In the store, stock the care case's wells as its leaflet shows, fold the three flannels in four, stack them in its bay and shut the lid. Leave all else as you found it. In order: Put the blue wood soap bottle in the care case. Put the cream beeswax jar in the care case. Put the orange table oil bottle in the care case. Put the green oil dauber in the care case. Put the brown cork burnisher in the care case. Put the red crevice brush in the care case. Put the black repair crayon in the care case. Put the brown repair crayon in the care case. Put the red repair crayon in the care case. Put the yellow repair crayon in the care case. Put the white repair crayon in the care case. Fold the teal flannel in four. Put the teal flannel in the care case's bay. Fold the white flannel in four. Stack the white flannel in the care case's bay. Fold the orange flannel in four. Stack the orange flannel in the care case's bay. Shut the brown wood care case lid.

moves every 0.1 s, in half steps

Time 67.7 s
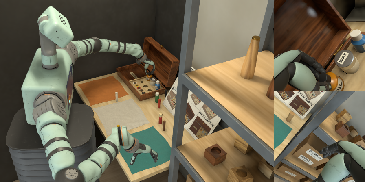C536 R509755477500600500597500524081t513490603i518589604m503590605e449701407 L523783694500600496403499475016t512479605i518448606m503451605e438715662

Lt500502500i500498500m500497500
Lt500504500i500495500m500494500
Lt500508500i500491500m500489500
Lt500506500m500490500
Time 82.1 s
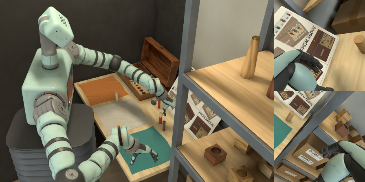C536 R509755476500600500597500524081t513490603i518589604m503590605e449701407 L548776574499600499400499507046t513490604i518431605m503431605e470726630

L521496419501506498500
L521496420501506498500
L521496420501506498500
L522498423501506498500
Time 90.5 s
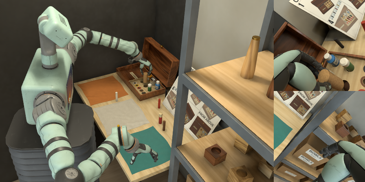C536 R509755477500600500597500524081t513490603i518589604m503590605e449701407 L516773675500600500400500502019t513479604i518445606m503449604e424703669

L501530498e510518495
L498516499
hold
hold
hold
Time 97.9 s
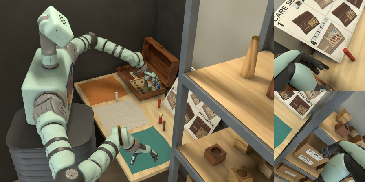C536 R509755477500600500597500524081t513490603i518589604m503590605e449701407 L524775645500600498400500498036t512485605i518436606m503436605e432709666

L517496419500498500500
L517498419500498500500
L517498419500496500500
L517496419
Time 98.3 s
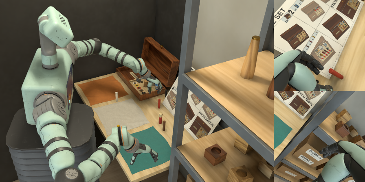C536 R509755477500600500597500524081t513490603i518589604m503590605e449701407 L528776627500600498400500496036t512485605i518436606m503436605e439716661

L517496419502498501500
L516496421502498501500
L516496421500498500500
L517498419500498500500
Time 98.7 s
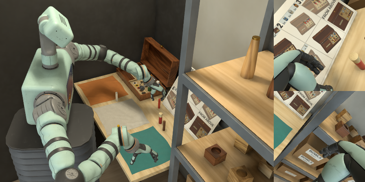C536 R509755477500600500597500524081t513490603i518589604m503590605e449701407 L532775609500600499400500494036t512485605i518436606m503436605e448723654

L517498419500496500500
L516504423
L512516432503498499500
L506536458
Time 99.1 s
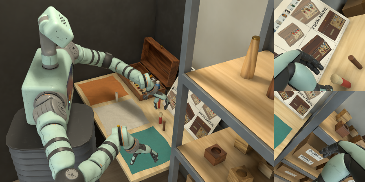C536 R509755476500600500597500524081t513490603i518589604m503590605e449701407 L536779593500600500400500492036t512485605i518436606m503436605e456729643

L501548484
L499544497
L497534501
L497516501
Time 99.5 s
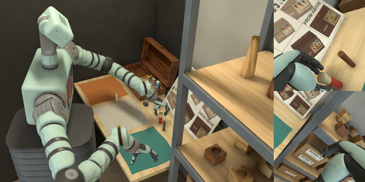C536 R509755477500600500597500524081t513490603i518589604m503590605e449701407 L536788592500600500400500492036t512485605i518436606m503436605e456734639

hold
L497498501
hold
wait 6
L499502502
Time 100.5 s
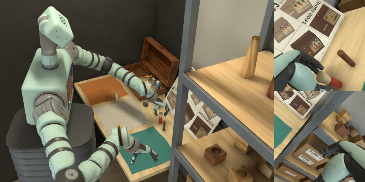C536 R509755476500600500597500524081t513490603i518589604m503590605e449701407 L536788592500600500400500492036t512485605i518436606m503436605e456734639

L499508504
L497514503
L497518501
L499514502
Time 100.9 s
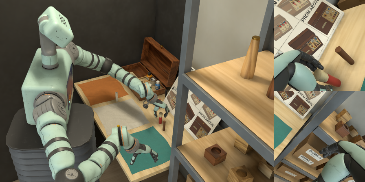C536 R509755477500600500597500524081t513490603i518589604m503590605e449701407 L536791593500600500400500492036t512485605i518436606m503436605e456736638

L499508502498498499500
hold
L497498501500500500500
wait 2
Lt500497500i500505500m500503500
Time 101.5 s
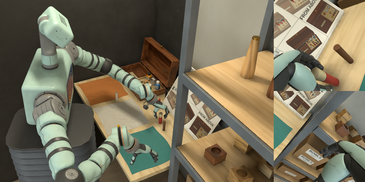C536 R509755477500600500597500524081t513490603i518589604m503590605e449701407 L536793593500600500400500492036t512485605i518436606m503436605e455736638

Lt500495500i500507500m500505500
Lt500495500i500507500m500505500
Lt500495500i500507500m500505500
Lt500495500i500507500m500505500
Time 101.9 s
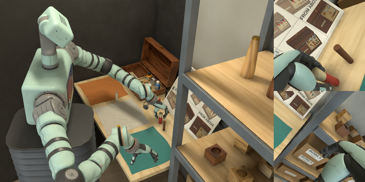C536 R509755476500600500597500524081t513490603i518589604m503590605e449701407 L536793593500600500400500492025t513481605i518444606m503442605e455736638

Lt500495500i500507500m500505500
Lt500495500i500508499m500505500
Lt500495500i500508499m500505500
Lt500500499i500502499m500505500
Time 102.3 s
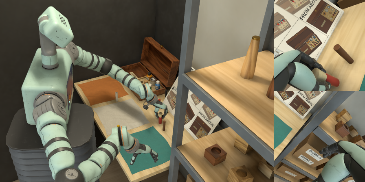C536 R509755476500600500597500524081t513490603i518589604m503590605e449701407 L536793593500600500400500492016t512477605i518450606m503448605e455736638

Lt500500499m500506500
Lm500506500
Lm500506500
hold
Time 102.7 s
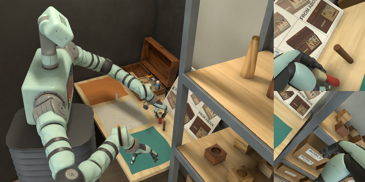C536 R509755477500600500597500524081t513490603i518589604m503590605e449701407 L536793593500600500400500492013t512479604i518450606m503454606e455736638

Lt501493499i500504499m500501499
Lt501488498i499508498m500501498
Lt502485496i499510496m500502497
hold
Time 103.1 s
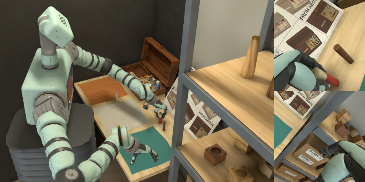C536 R509755476500600500597500524081t513490603i518589604m503590605e449701407 L536793593500600500400500492010t512476604i518450606m503455605e455736638

Lt501490498i500509497m500503499
hold
Lm500502500
hold
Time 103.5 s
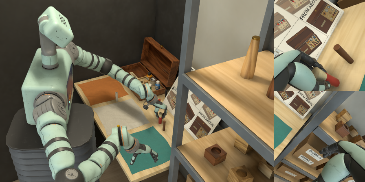C536 R509755477500600500597500524081t513490603i518589604m503590605e449701407 L536793593500600500400500492010t512476605i518450606m503456604e455736638

L498494499
L498480499e506488506
L497460501
L497442501
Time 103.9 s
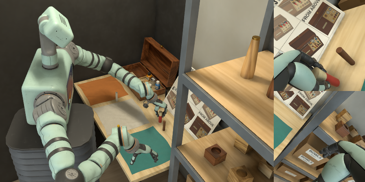C536 R509755477500600500597500524081t513490603i518589604m503590605e449701407 L536789593500600500400500492010t512476605i519450606m503456605e456734639

L499430502
L496426505
L494428513
L483452537
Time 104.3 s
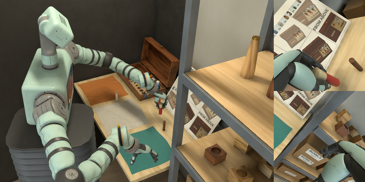C536 R509755476500600500597500524081t513490603i518589604m503590605e449701407 L536774594500600500400500492010t512476605i519450606m503456605e457728643

L473480561500498500500t502488497i498511496
L467492571t501489497i499510496m501500500
L467496573500498500500t501490497
L467498573i499510497
